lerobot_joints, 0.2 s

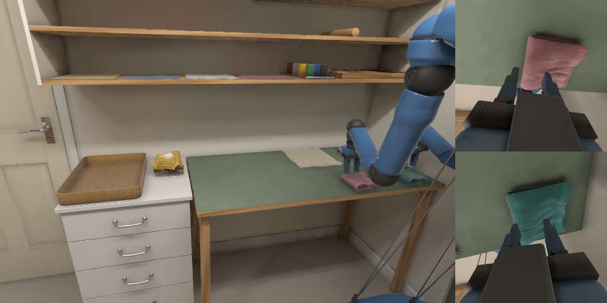R joints 3 6 108 -7 -113 -6, 465 -264 83, 2 -12 -99, -1 -99 12, 45. L joints -16 9 105 6 -112 18, 462 80 83, 0 -11 -99, -1 -99 11, 45. Torso joints 701. Base. Camera -542 941 620, 91 -21 -36, -21 -98 2
{"right_j1.pos": 3.3, "right_j2.pos": 6.3, "right_j3.pos": 107.9, "right_j4.pos": -7.3, "right_j5.pos": -112.6, "right_j6.pos": -5.9, "right_grip.pos": 47, "left_j1.pos": -16.3, "left_j2.pos": 8.8, "left_j3.pos": 104.8, "left_j4.pos": 6.3, "left_j5.pos": -111.8, "left_j6.pos": 18.0, "left_grip.pos": 48, "t1.pos": 701.3, "forward.pos": 0.0, "left.pos": 0.0, "turn_left.pos": 0.0}

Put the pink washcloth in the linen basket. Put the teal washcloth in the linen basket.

{"right_j1.pos": 0.5, "right_j2.pos": 6.8, "right_j3.pos": 107.3, "right_j4.pos": -7.1, "right_j5.pos": -113.7, "right_j6.pos": -3.2, "right_grip.pos": 47, "left_j1.pos": -16.3, "left_j2.pos": 8.8, "left_j3.pos": 104.8, "left_j4.pos": 6.3, "left_j5.pos": -111.8, "left_j6.pos": 18.0, "left_grip.pos": 48, "t1.pos": 701.3, "forward.pos": 0.0, "left.pos": 0.0, "turn_left.pos": 0.0}
